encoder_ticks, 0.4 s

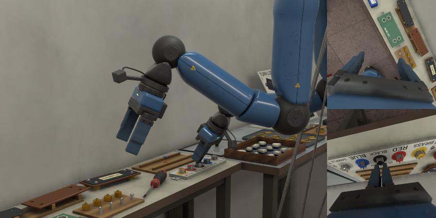R joints -5 -14 101 -11 -55 21, 454 -220 43, 53 -12 -84, 22 98 0, 10. L joints 30 -7 131 0 -99 -170, 399 402 232, 37 21 -91, 63 -77 8, 94. Torso joints 785. Base. Camera -160 1486 504, 39 -91 -16, -92 -40 -1
1995,1884,3192,1920,1420,2289,10,2392,1972,3540,2053,916,114,94,785,0,0,2048

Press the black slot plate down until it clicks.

2014,1881,3224,1959,1392,2218,10,2394,1971,3544,2054,914,112,94,784,0,0,2048
